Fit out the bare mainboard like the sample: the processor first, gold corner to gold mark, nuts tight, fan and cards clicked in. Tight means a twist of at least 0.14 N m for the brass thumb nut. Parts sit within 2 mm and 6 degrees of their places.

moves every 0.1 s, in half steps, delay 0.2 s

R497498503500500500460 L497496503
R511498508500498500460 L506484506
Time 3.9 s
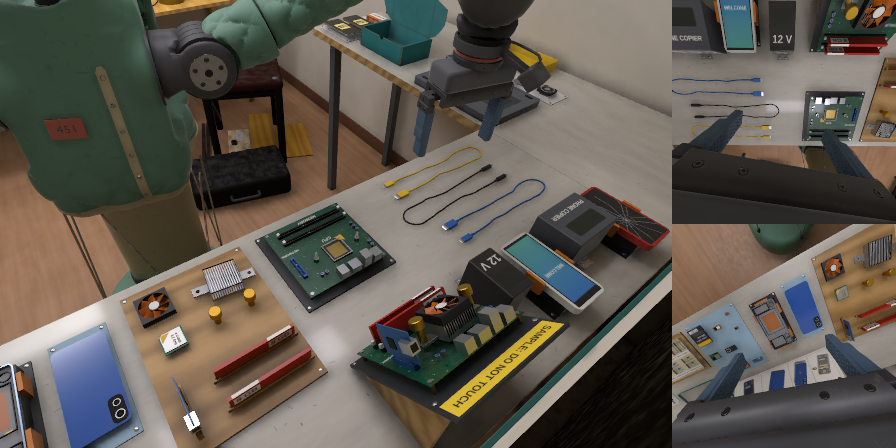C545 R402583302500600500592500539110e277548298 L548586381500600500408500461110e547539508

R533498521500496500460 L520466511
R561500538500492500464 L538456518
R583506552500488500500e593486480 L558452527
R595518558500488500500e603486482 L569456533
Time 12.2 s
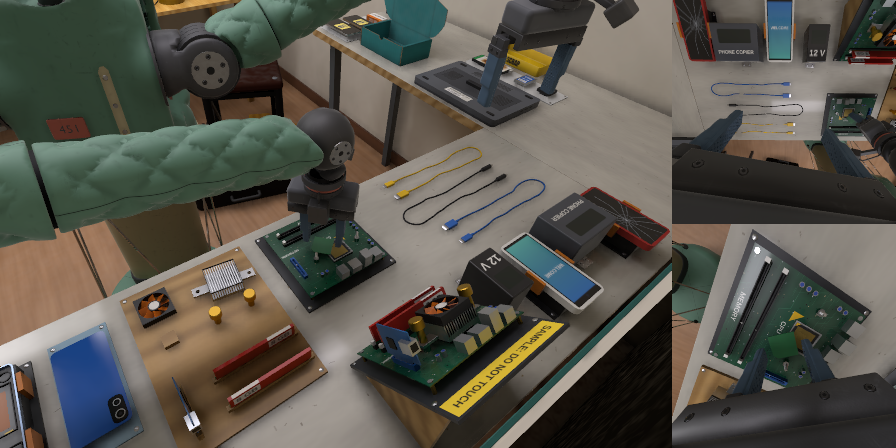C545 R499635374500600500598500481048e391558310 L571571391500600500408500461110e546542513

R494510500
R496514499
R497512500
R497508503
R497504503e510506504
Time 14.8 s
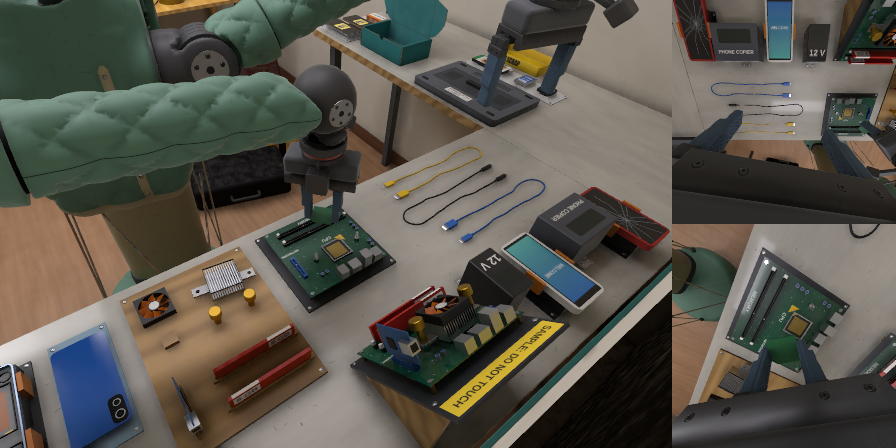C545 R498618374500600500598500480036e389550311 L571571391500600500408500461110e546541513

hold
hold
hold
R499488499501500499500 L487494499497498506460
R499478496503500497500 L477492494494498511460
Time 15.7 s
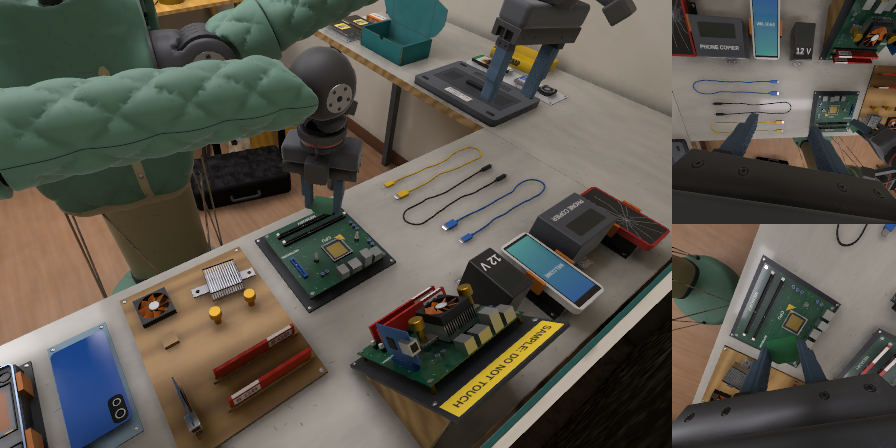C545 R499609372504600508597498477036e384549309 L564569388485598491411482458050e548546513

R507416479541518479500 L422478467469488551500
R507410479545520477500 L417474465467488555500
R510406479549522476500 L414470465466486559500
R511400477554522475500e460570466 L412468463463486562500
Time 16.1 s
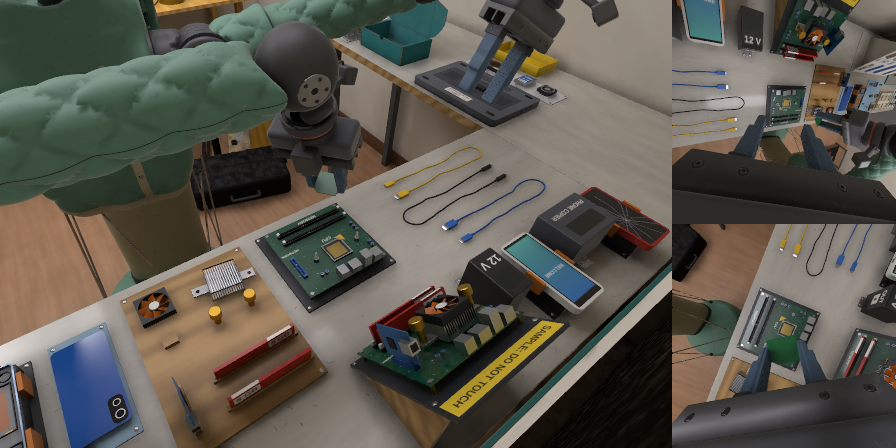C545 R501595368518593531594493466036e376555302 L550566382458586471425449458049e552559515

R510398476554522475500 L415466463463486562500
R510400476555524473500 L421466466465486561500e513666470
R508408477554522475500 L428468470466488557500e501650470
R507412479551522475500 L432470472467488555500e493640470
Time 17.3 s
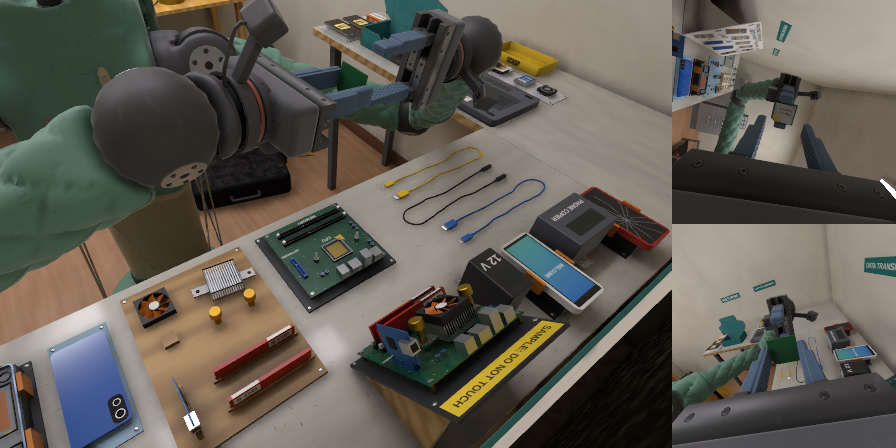C545 R507550355570515570569509428036e357593289 L512550361429488431516401501049e555637496

L483496486
L487496493
L493494499
hold
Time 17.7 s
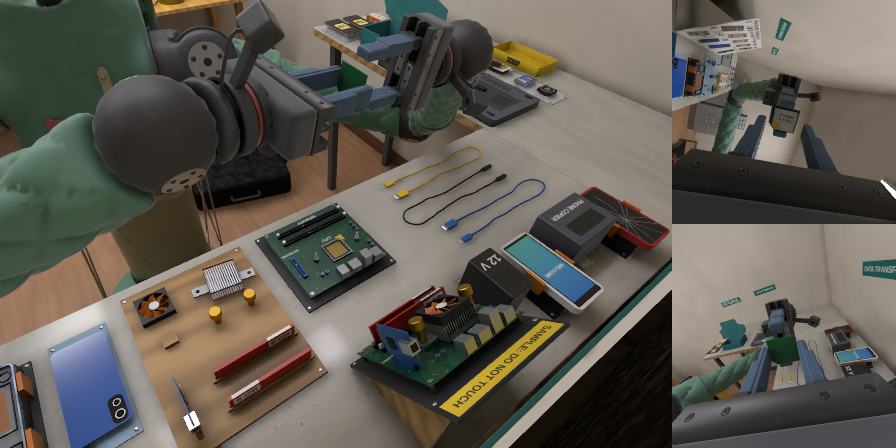C545 R507550355571513569569509428036e357595289 L508550357429487431516401501049e555638490

hold
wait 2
L496498496499500499500
L494498492
L492496492
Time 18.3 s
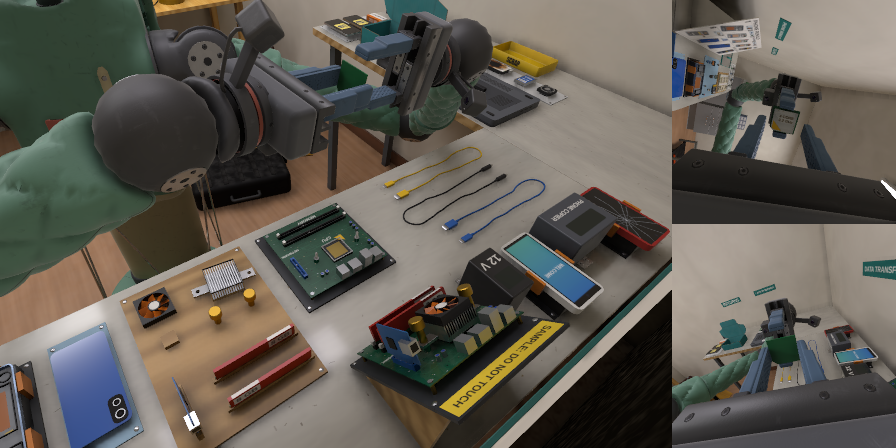C545 R507550355571513569569509428036e357595289 L508549357429487431516401501049e556638490

L490494493
L492496497
L494496500
hold
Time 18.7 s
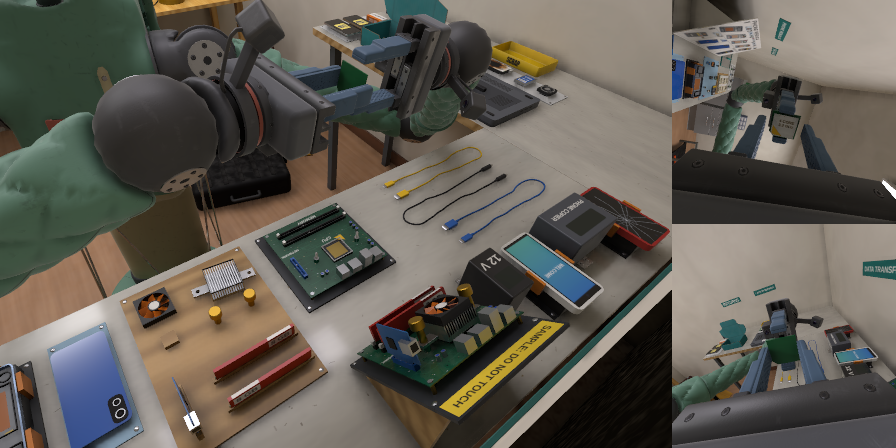C545 R507550355571513569569509428036e357595289 L507550355429487431516401502049e556637488

hold
hold
L496496501
L496496501500500500484
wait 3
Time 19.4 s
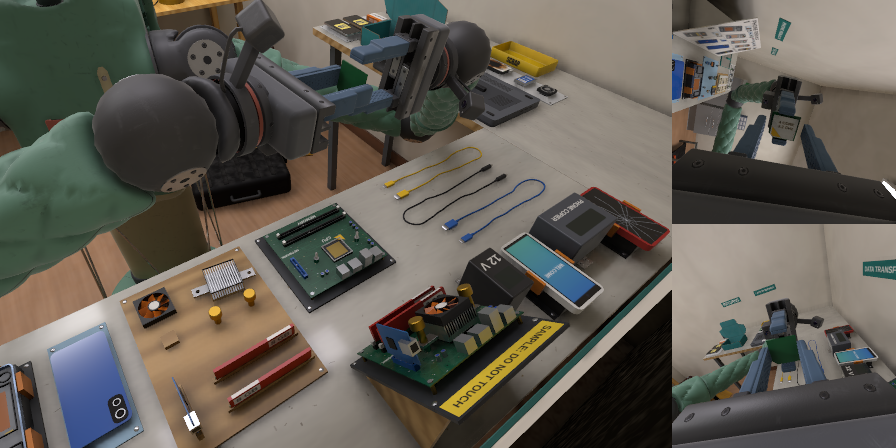C545 R507550355571513569569509428036e357595289 L506549354429487431516401502048e556637487

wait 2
R496496501501500499513
hold
R496496501500500500500
hold
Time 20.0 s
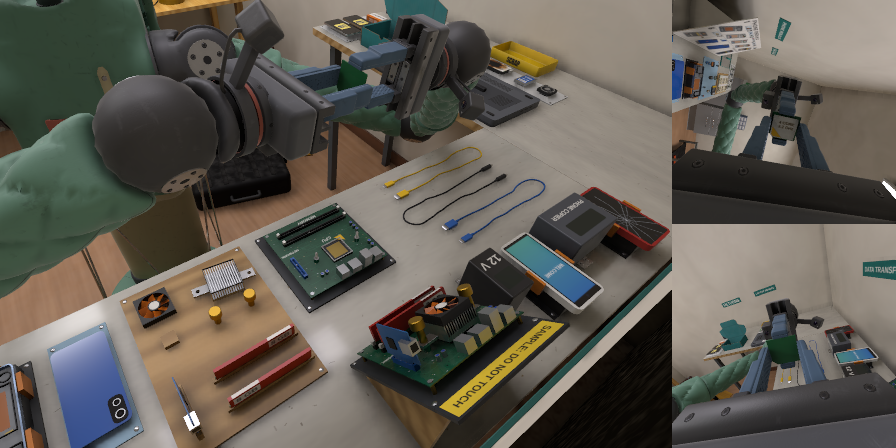C545 R507550355571513569569509428036e357595289 L506549354429488431516401502036e556637488

hold
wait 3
R492496497
R484496490 L500498506
R473498482500500500518 L503498508
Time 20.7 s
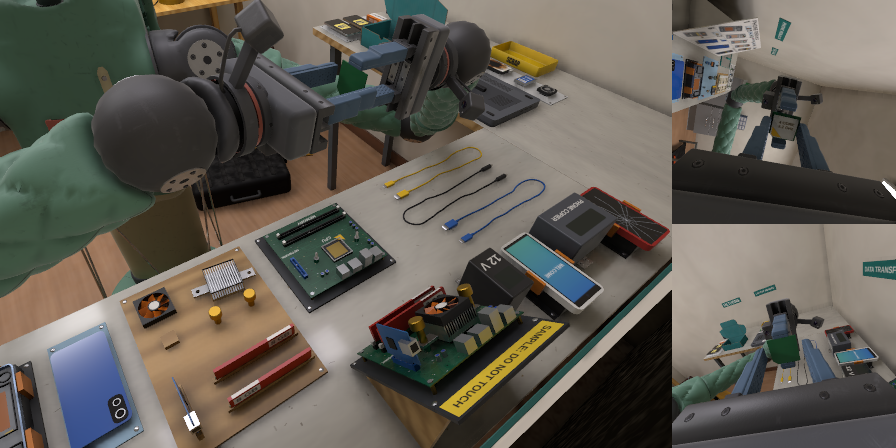C545 R507550355571513569569510428049e357595289 L506549354429487431516401502036e556637488

R462502476499500501500 L504498510
R458514477493500507500 L501504510504500493500
R459530487489502514500 L496514510508502486500
R456546499482504524500 L490528516516504479500
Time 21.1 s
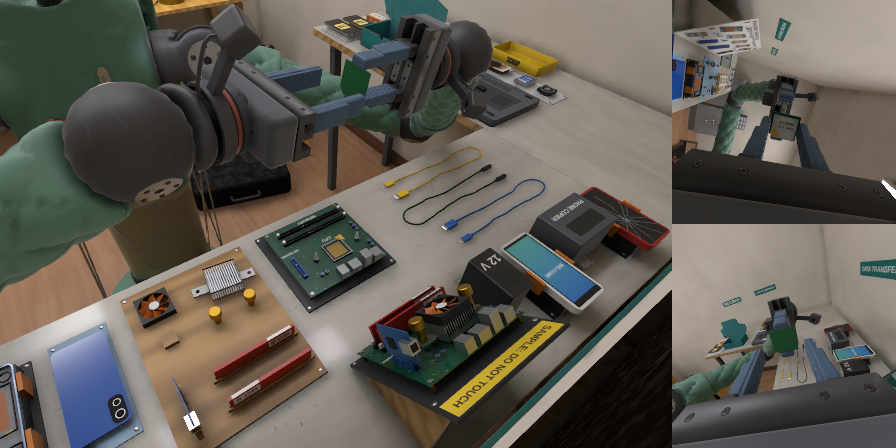C545 R502550351571513569569510428066e352596287 L507550356429487431516401502036e556638488

R452558503475504531500 L487548518523504472500
R446570503467504538500 L486566520527504465500e510424547
R442578501465506544500 L487580521531504458500
R438580500463506548500 L487588524534506455500
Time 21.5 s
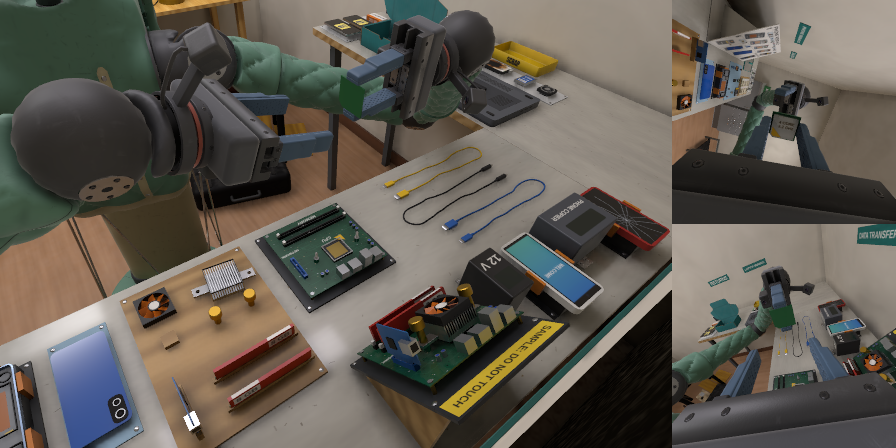C545 R493560350569534564565511425067e341586285 L506557358427506432501400490036e557629495

R435580497462506547500e487398518 L487596524535506453500
R439574496465506544500e496408521 L490592524533506456500e503402525
R446562497469506540500 L494580525530506462500e506460497
R455550500475504531500 L497568523524504467500e507522467
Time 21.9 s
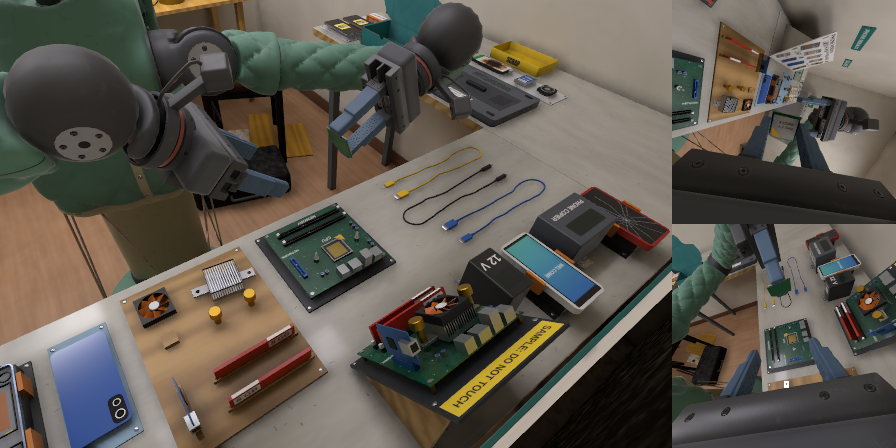C545 R480578350553570547558510419067e332563287 L504577362433545441468411467036e559608505

R456548499476502530500 L499568518524504467500e510560442
R448556499473504535500 L497582520528504463500e510566434
R438566497469506540500 L494600523534506455500e510558425
R435566500467504538500 L496604524537508449500
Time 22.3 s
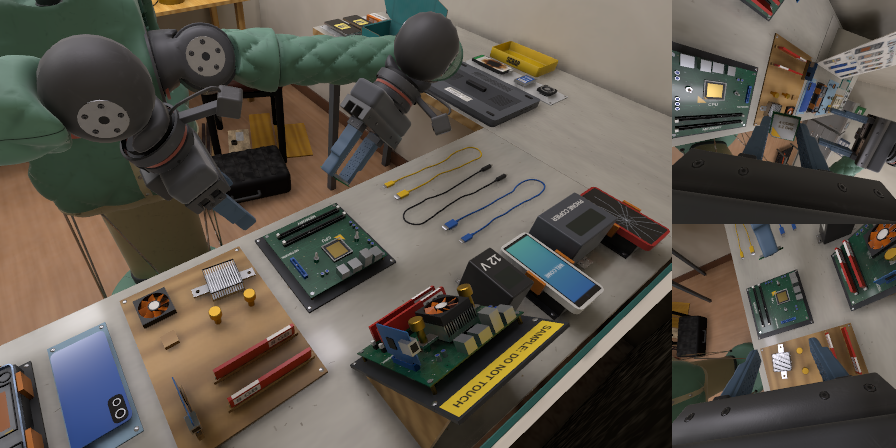C545 R469591349534590529553507415067e332549291 L503594367447572456446431453036e560605502

R441558500473504533500 L500596520535506453500e507540425
R449552500480504525500 L503592514531504458500e504534436
R460542500487502516500 L503580511528504463500e504526445
R469530503492500508500 L503566508523504469500e503512455
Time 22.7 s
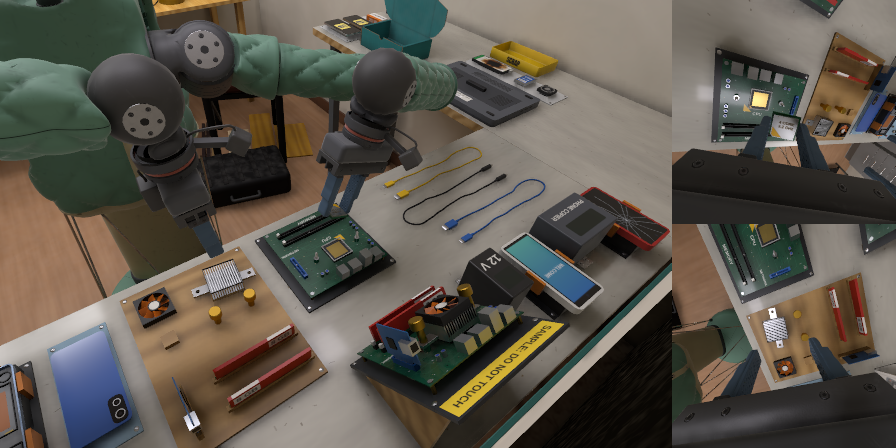C545 R457606348508599506548502412067e336537297 L503617371475595480425468442036e562614488

R480516503497500503500 L503548506517504477500e503500469
R490506504 L501534507511502486500e500502480
L499524504504502493500e500506494
L499514501e499508499
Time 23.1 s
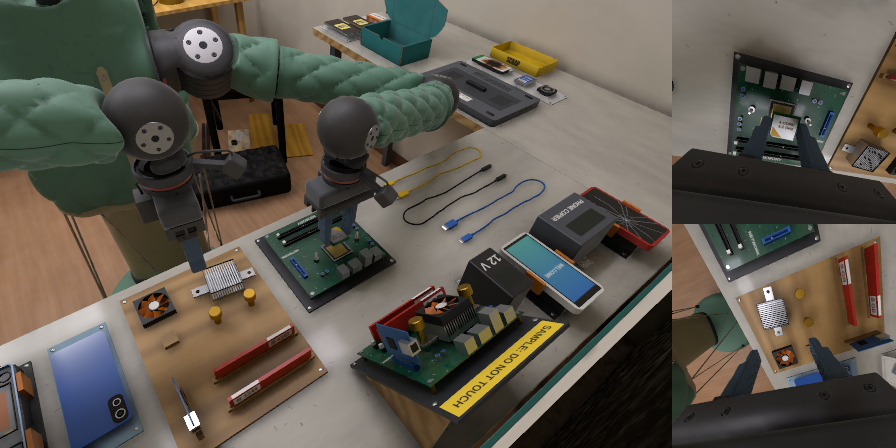C545 R450614348500600500547500412067e337535297 L505632373497600498419496441036e563616479

L499506501500500500500e499508499
L497502500
hold
hold
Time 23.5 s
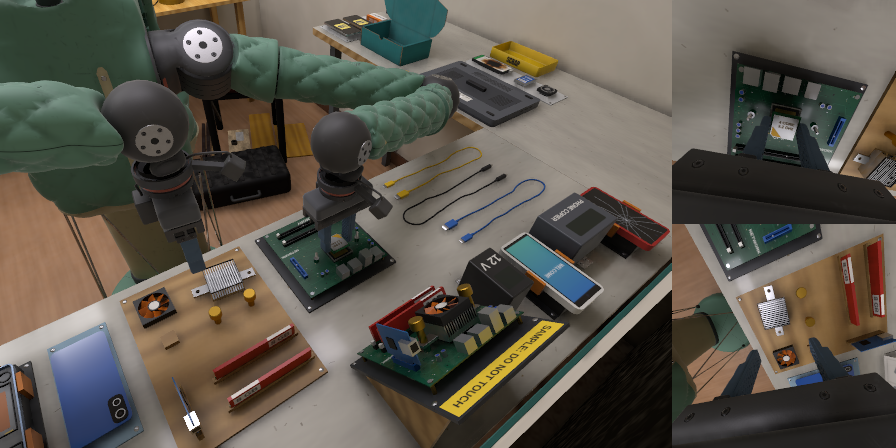C545 R450614348500600500547500412067e337536297 L505636373500600500419500442036e563617479

L499496501
hold
hold
L499500501
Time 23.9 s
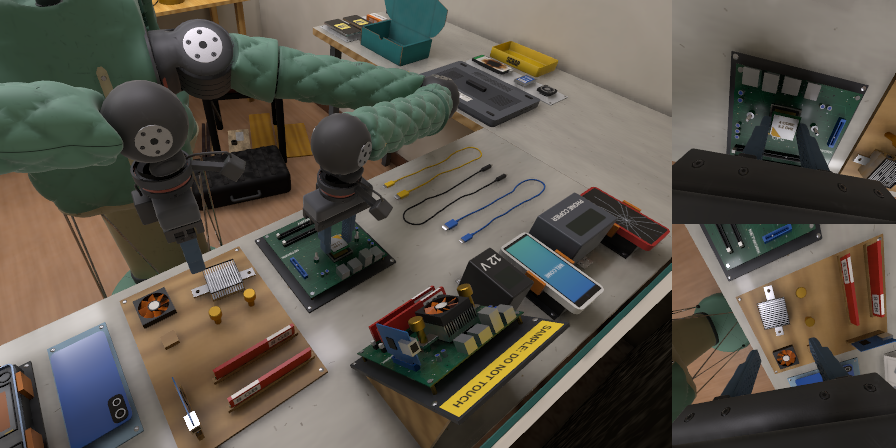C545 R450614348500600500547500412067e337535297 L505637373500600500419500442036e563617479

L500504500
L500506500
L499506499
L497504500
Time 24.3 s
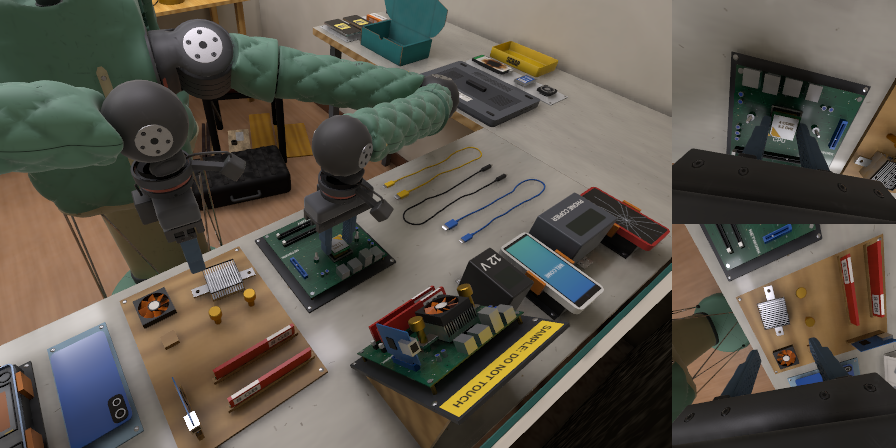C545 R450614348500600500547500412067e337535297 L505638373500600500419500442036e563617479

hold
L496498501
L497498500
L499498501
hold
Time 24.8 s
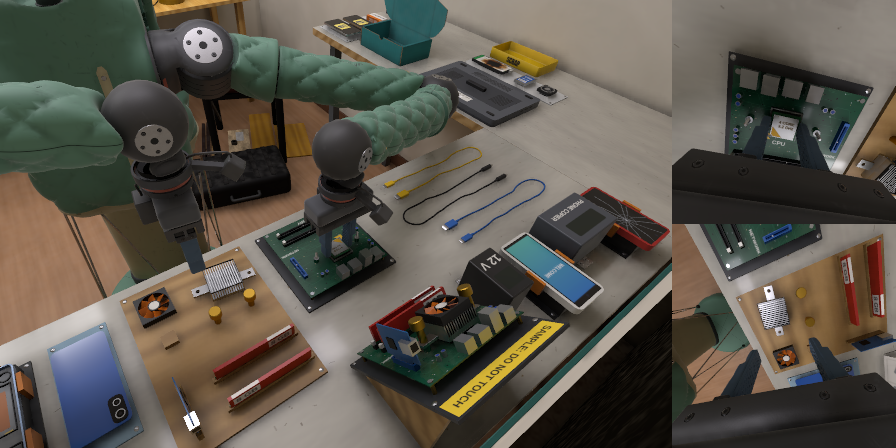C545 R450614348500600500547500412067e337535297 L505639373500600500419500442036e563617479

hold
hold
hold
L497498500
hold
L497498500500500500507
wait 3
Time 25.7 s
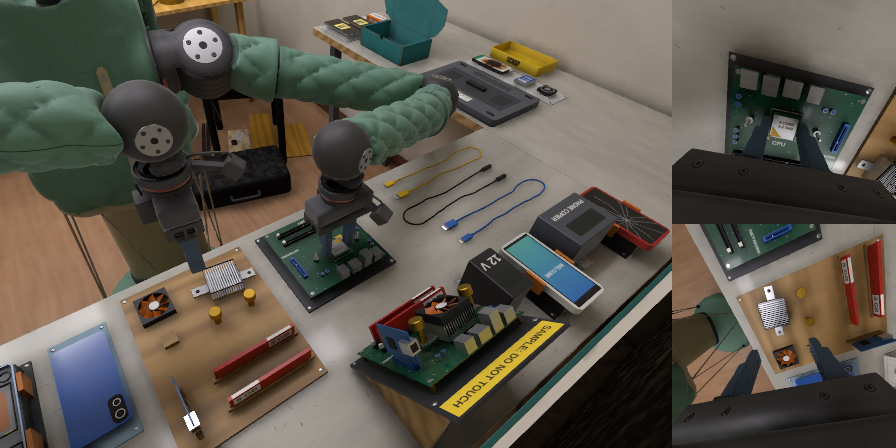C545 R450614348500600500547500412067e337535297 L505639373500600500419500441036e562617479

hold
hold
L499486501
L499474501
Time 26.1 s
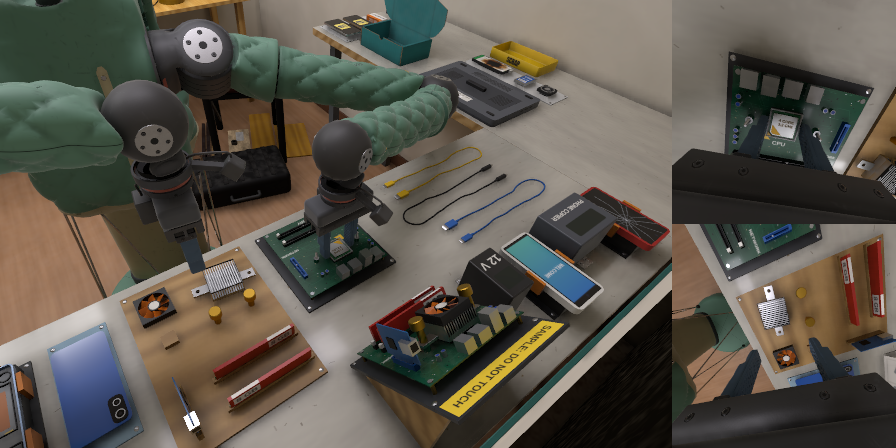C545 R450614348500600500547500412067e337536297 L505639373500600500419500441043e563617479

L504462504
R496494501 L514454508
R497486503 L530446516
R499478501 L542442523
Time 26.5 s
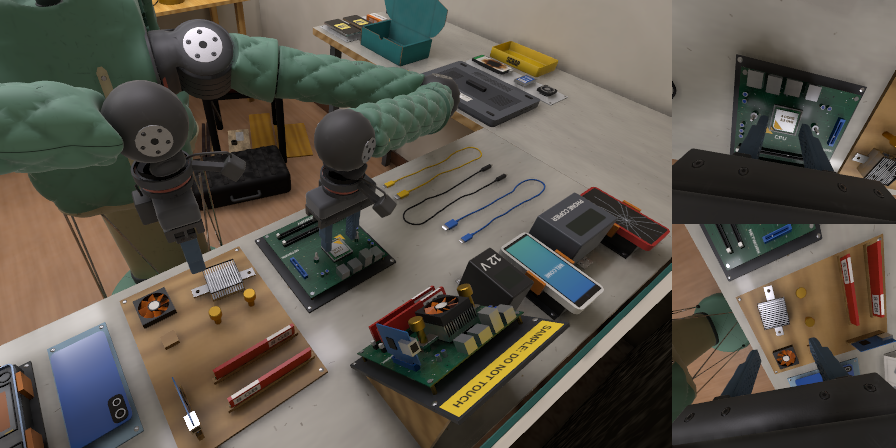C545 R450614348500600500547500412067e337535297 L506634373499600500419500442043e563616479

R503480506 L557438531
R507490513 L569436535
R513504521 L576444540
R518518527 L585448542
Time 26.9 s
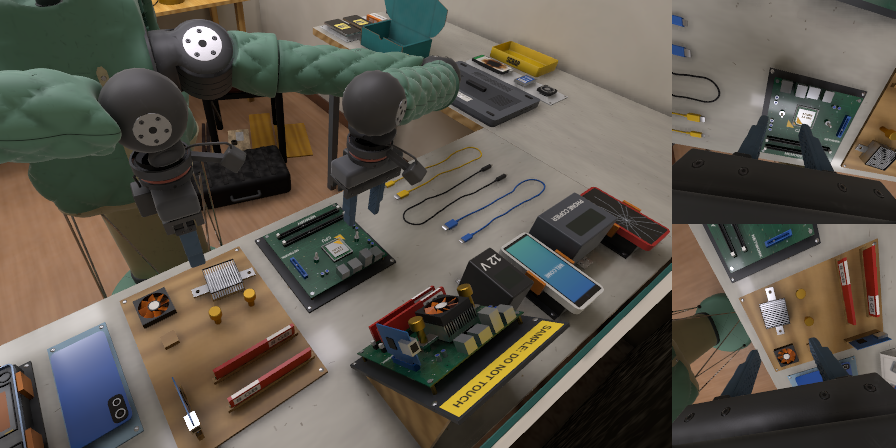C545 R451611349500600500547500412067e337534298 L517621379499600500419499442043e563608487

R518538524 L589452544
R511550514 L591456545
R504556510e533532493 L591462545
R503558508e530530493 L593466545
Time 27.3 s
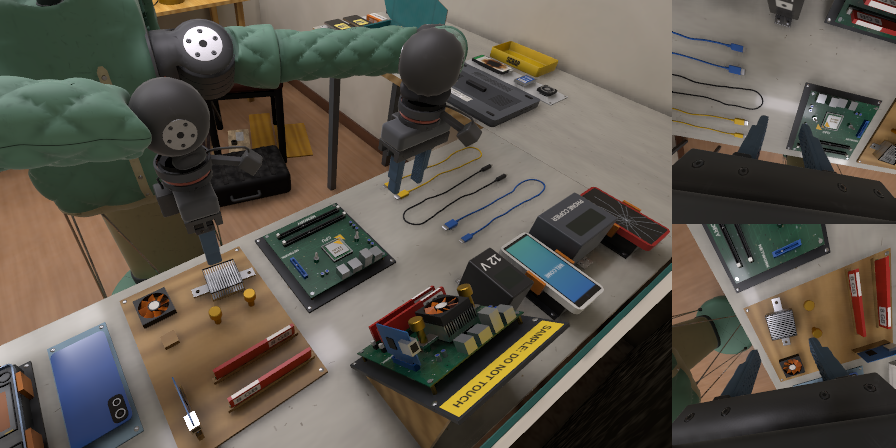C545 R455617354500600500547500412067e343536298 L537611388499600500419499442043e560596503

R500548506e525528494 L589476544
R499538504e520526494 L585484542
R497530503e517522494 L578490541
R497520500 L569494535
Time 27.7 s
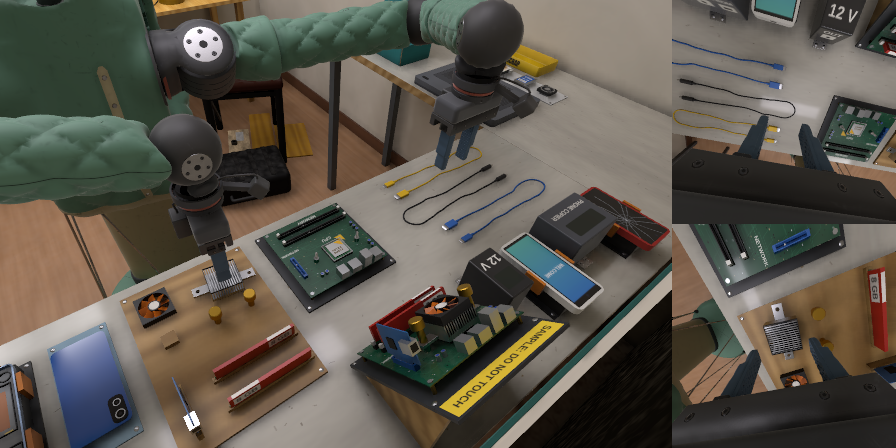C545 R456629355500600500547500412067e348541297 L558605398499600500419499442043e555584518

R497514500 L559496531e492492517
R499510501 L548498525e496498507
L534496517
R497498500 L520496511
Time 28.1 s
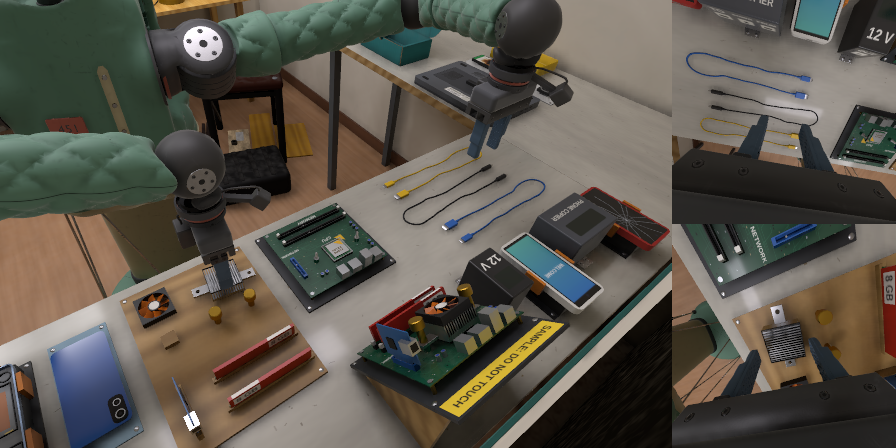C545 R456634355500600500547500412067e349544296 L573605405499600500419499442043e551578526

L507496507
hold
R499498501500498500500
hold
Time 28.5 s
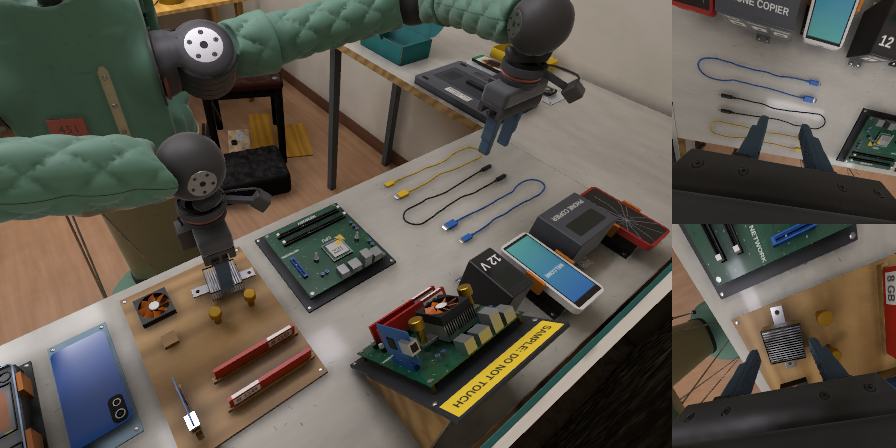C545 R456635355500600500547500412067e349544296 L577605407499600500419499442043e549576528

hold
R497508500
R497518500500502500500
R497522500 L497496500
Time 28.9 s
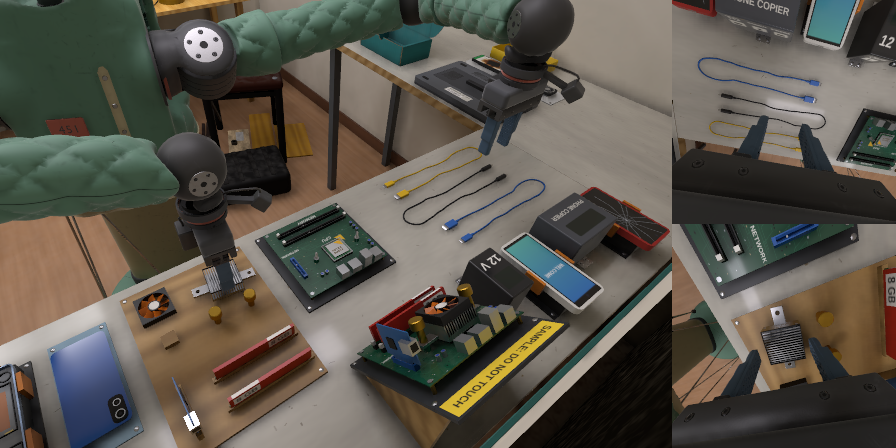C545 R456635355500600500548500412067e350544296 L577605407499600500419500442043e549576528

R497520500
R496514501
R496508501
hold
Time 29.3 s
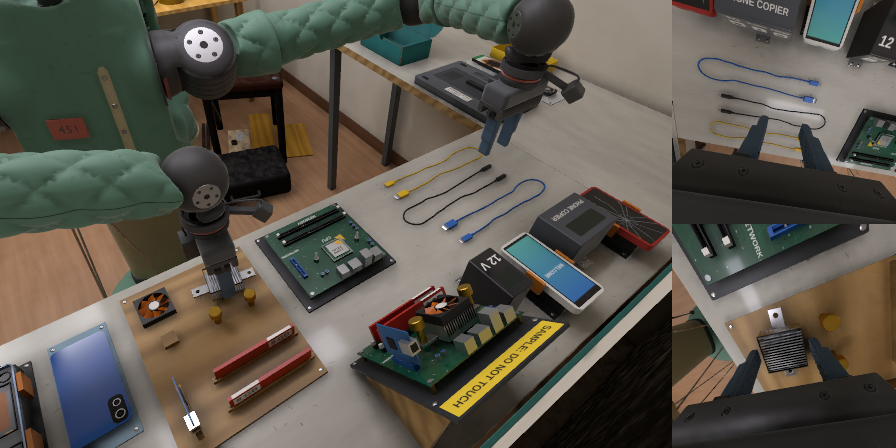C545 R456640355500600500547500412067e351547295 L577605407499600500419500442043e549576528

hold
R499498501499500499483
hold
hold
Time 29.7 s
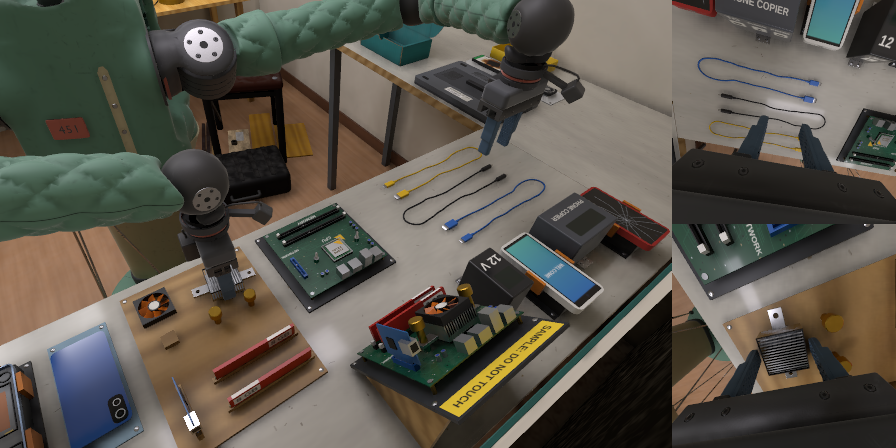C545 R456641355500600500547500412067e351548295 L577605407499600500419500442043e549576528

R497496500
hold
hold
R499496501500500500494
hold
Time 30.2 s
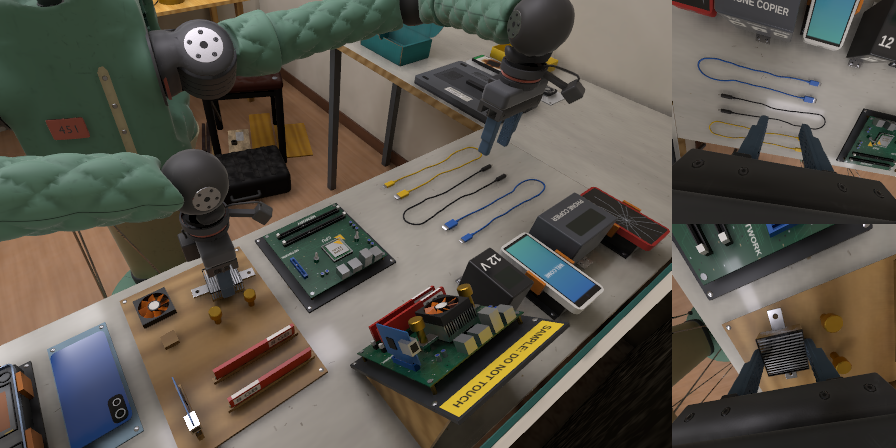C545 R456641355500600500547500412055e351548295 L577605407499600500419500442043e549576528

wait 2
R497484500
R500468503
R521454510500498500500e524484513
R548444520500496500500e550482521
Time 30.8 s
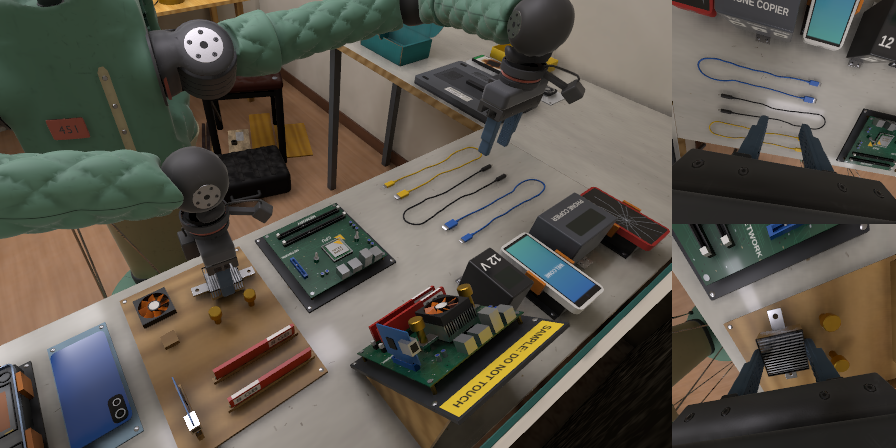C545 R456639355500600500547500412055e351547295 L577605407499600500419500442043e549576528

R578454530500494500500e579492528
R600468538500492500500e602504534
R609482541501490499500e609512538
R609488541500490497500
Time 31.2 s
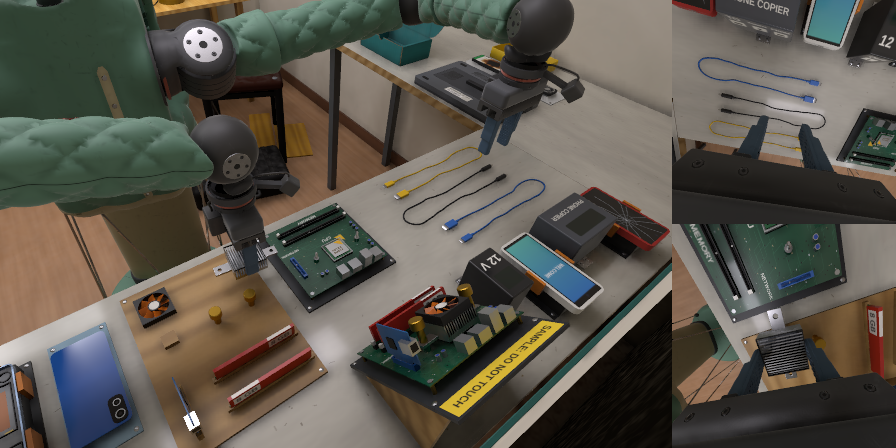C545 R469630360500600500550500413055e360543300 L577605408500600500419500441043e549576528

R607492540499492499500
R603496538499492499500
R585500534500494497500
R561504524500496497500
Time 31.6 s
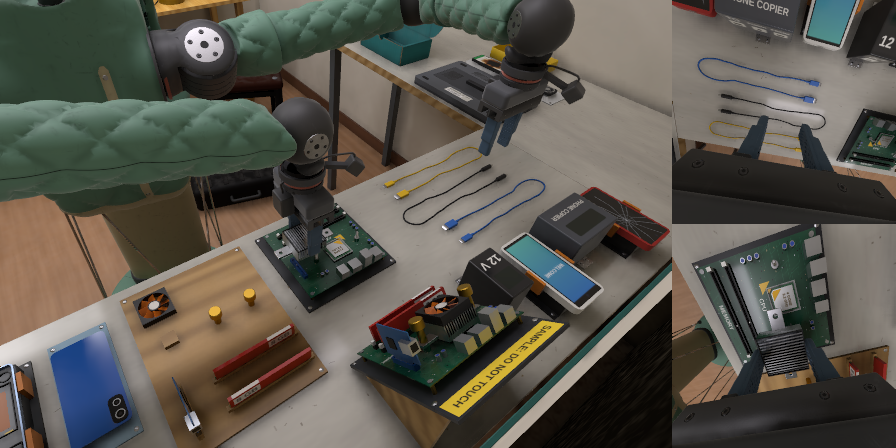C545 R494628369499600500556501417055e382545309 L577605407499600500419500442043e550576528

R531506511
R507508504
R497504500
R496502501
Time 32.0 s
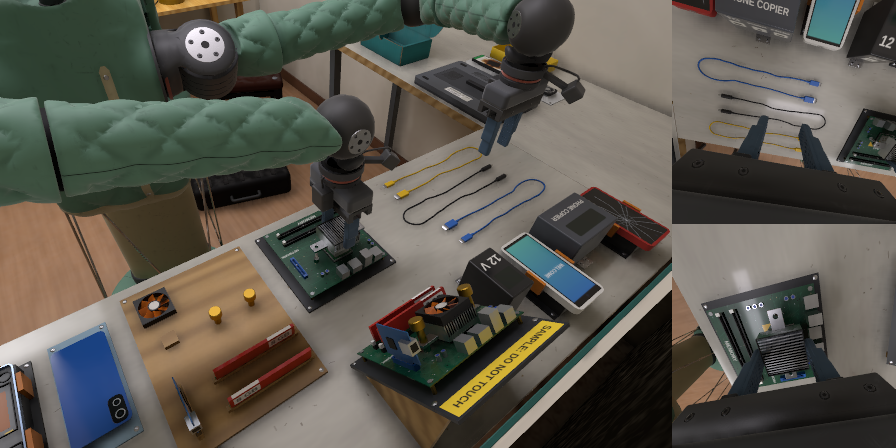C545 R506630373500600500558500419055e394548316 L577605407499600500419500442043e550576528

hold
R499500501
hold
hold
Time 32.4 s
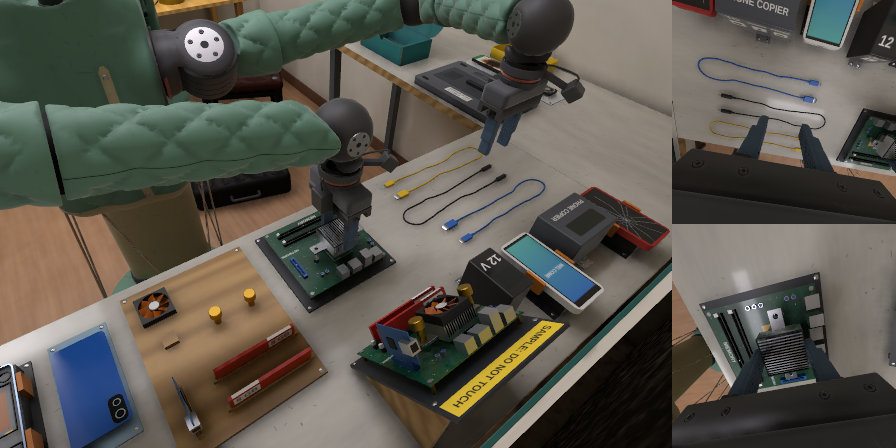C545 R505631373500600500558500419055e395549316 L577605407499600500419500442043e550576528

hold
R496500501500498500500
R494504500
R497504500
R497504500
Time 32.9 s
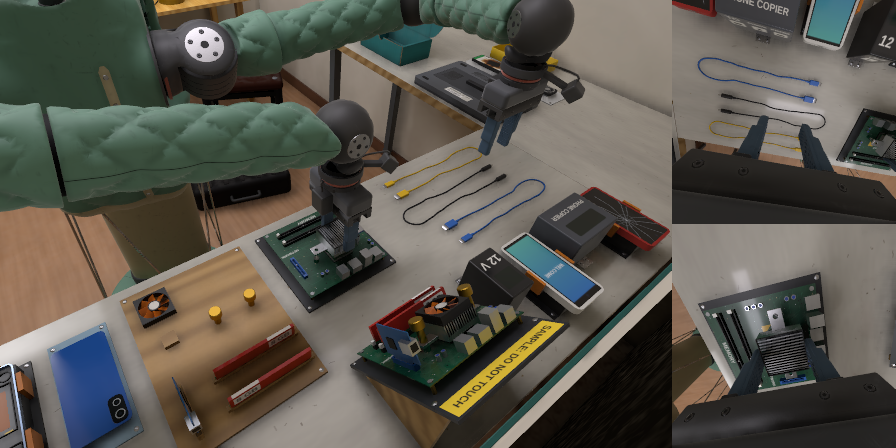C545 R505632373500600500559500419055e395549316 L577605407499600500419500442043e550576528

R497508500
R497510500
R497508503
R497506503
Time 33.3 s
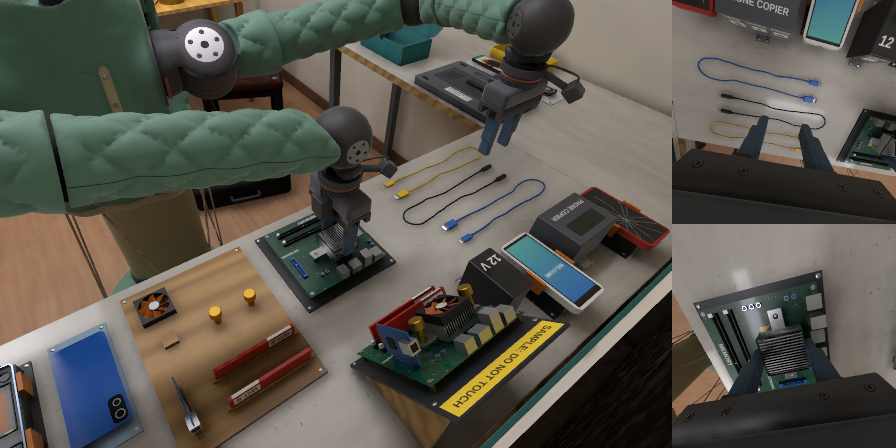C545 R505634373500600500559500419055e395551315 L577605407499600500419500442043e550576528

R499502501
R497500500
hold
hold
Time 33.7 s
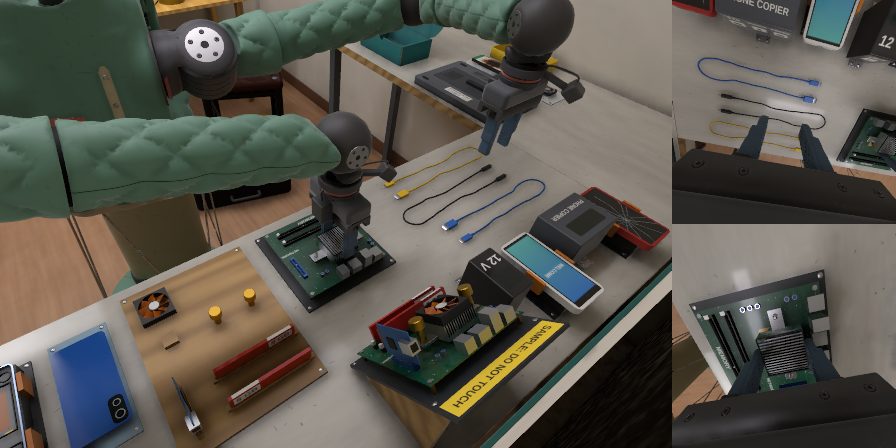C545 R505636373500600500559500419055e395552315 L577605407499600500419500442043e550576528

hold
R499498501500500500510
R499498501500500500508
hold
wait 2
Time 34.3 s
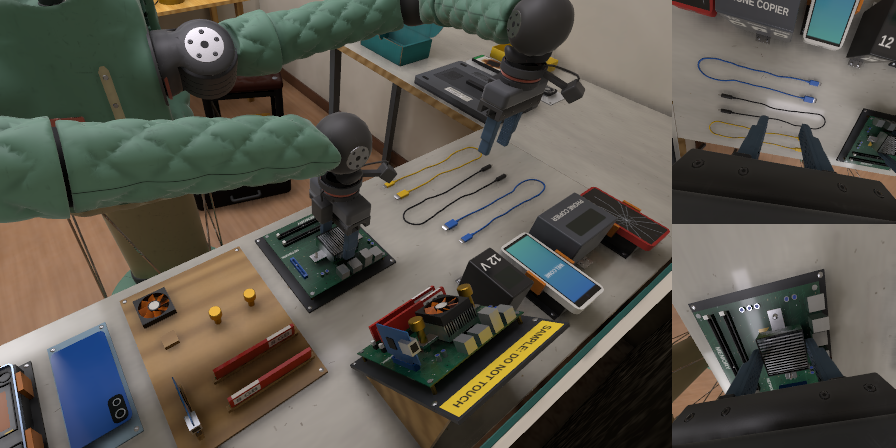C545 R505636373500600500559500419065e396552315 L577605407499600500419500442043e550576528

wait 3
R496470501
R492444497500496500500
R462446473500472500500e465484482
R426466446500444500470
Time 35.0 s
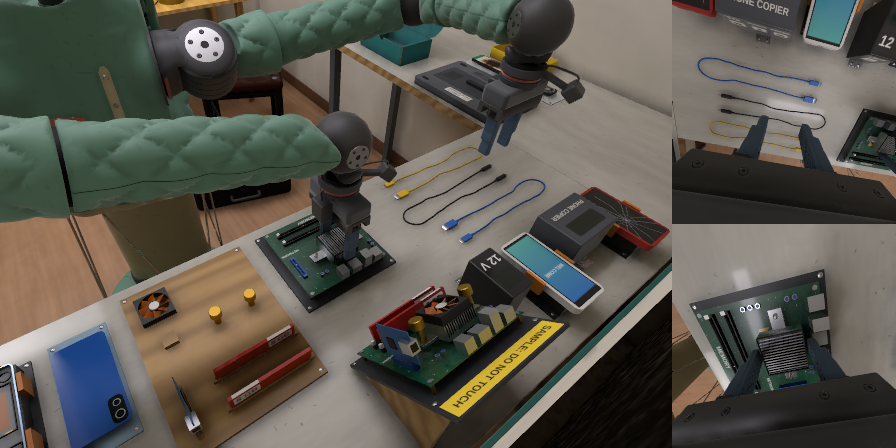C545 R505634373500600500559500419063e395551315 L577605407499600500419500442043e550576528

R405482431500430500500
R400494425500424500500
R401502426500424500500
R405508431500426500500
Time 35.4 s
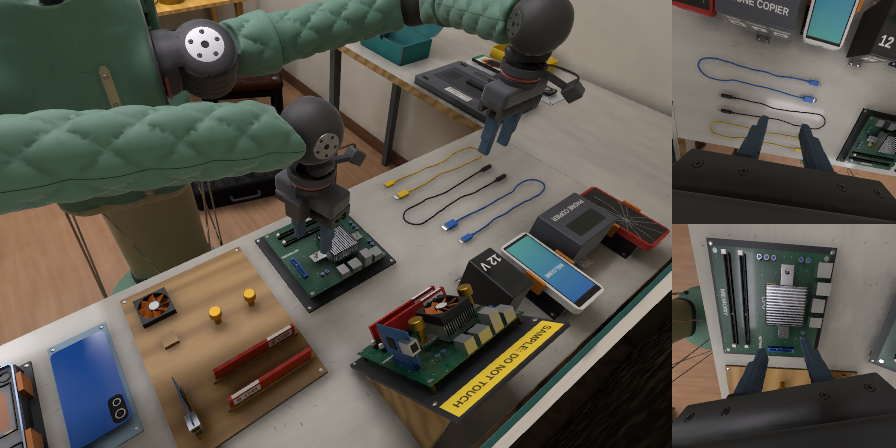C545 R492626363500600500584500445035e380549306 L577605407499600500419500442043e550576528

R424520446499440501500e429536463
R446526463500458503500e459528479
R473522482500476503500
R490512496
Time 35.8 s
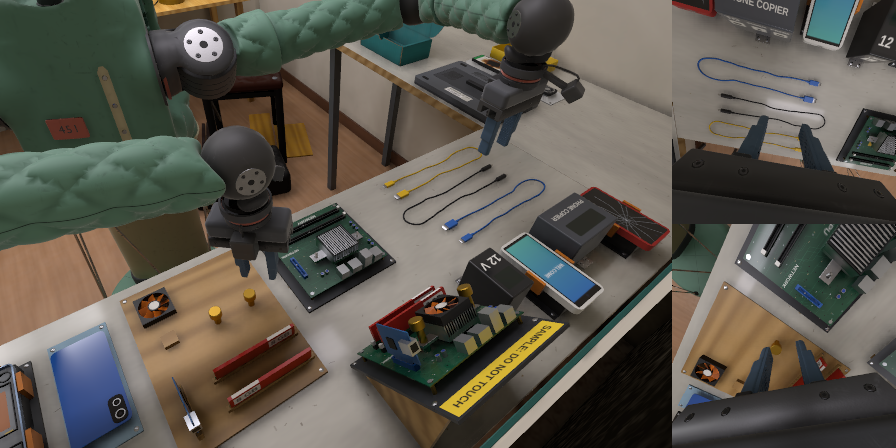C545 R472628348501600500600499495033e358556294 L577605407499600500419500441043e549576528

R499506501500500500500
R499504501
hold
hold
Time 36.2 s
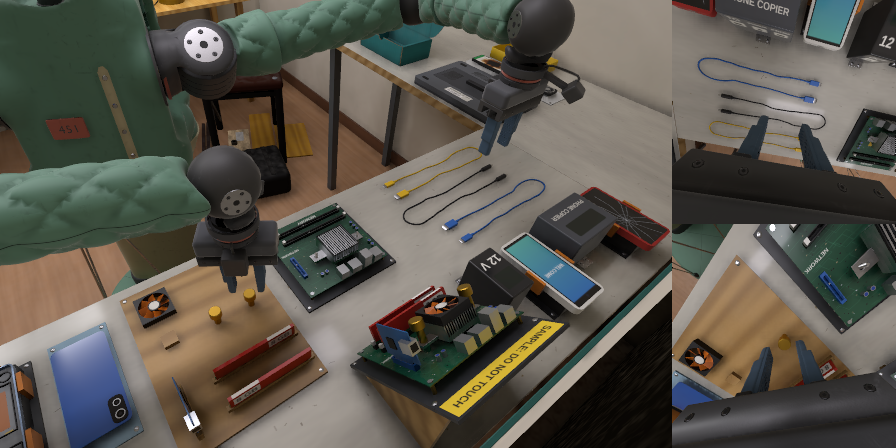C545 R469632345500600500600500506033e355559293 L577605407499600500419500442043e549576528

hold
hold
R499508501
R499518501
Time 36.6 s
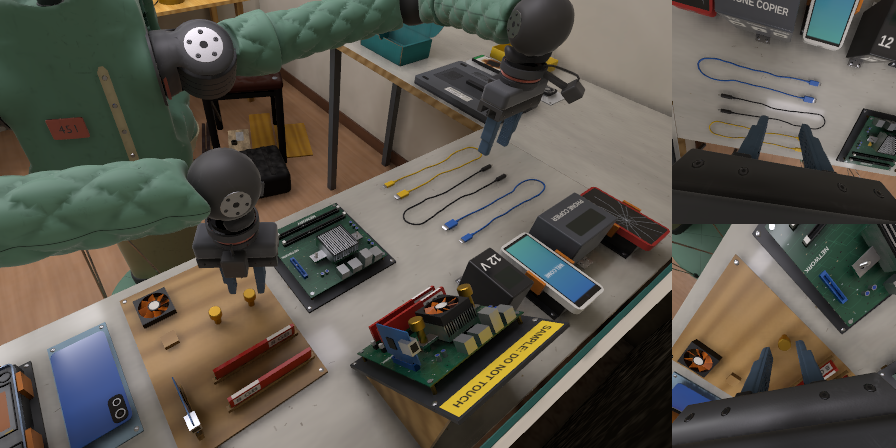C545 R469633345500600501600500506033e355559293 L577605407499600500419500442043e549576528

R496520501
R496518501
R499512501
R499506501
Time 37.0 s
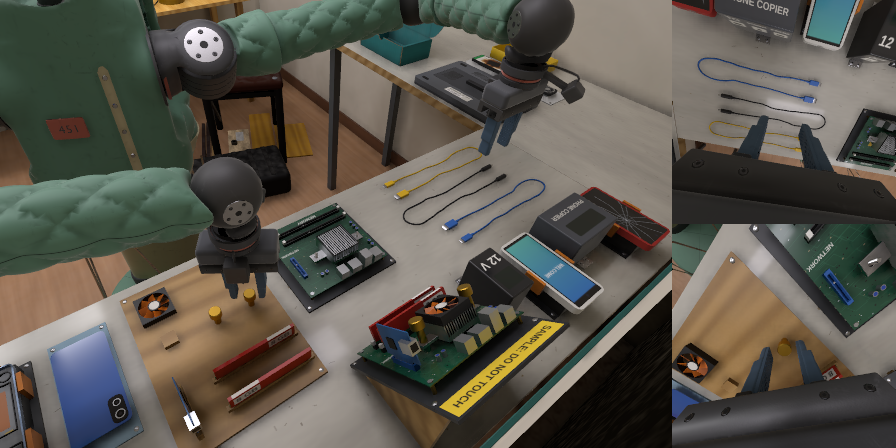C545 R469637345500600501600500506033e356561292 L577605407499600500419500442043e549576528

hold
hold
R499496501500500500479
hold
hold
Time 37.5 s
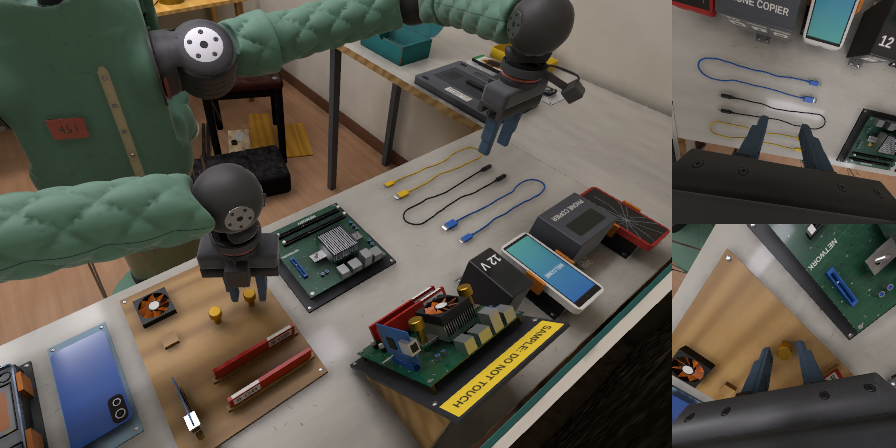C545 R469639345500600501600500506033e356562292 L577605407499600500419500442043e549576528

hold
hold
hold
R497466500
R501436504499494499500
